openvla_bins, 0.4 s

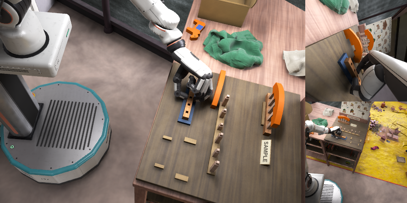R 135 1 961, -14 94 32, 96 21 -19, 6, tips 24 46 154, 26 83 157, 9 64 89, -15 61 79, -31 59 72. Base. Camera 838, 5 -53 -84

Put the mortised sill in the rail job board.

128 128 128 128 128 128 17 127 122 129 127 133 130 128 128 128 128 128 128 128 128 128 128 128 128
